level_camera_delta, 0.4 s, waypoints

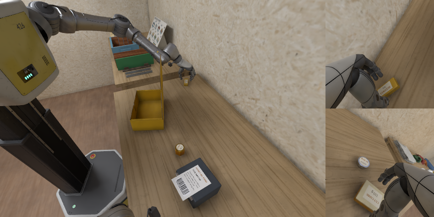R 8 553 -36, -6 99 -12, 89 0 -45, 82, tips 11 2 134, 25 100 136, 6 100 135, -11 44 72. L 137 567 944, 2 99 14, -99 0 15, 52, tips 13 -17 134, 25 -84 135, 6 -85 135, -12 -85 131. Base. Camera 614, -4 67 74, 100 6 0

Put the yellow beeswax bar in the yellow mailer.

R500528500500500500499t500500500i500500500m500501500r500500500 L500500500500500500501t500500500i500500500r500500500 B500500500
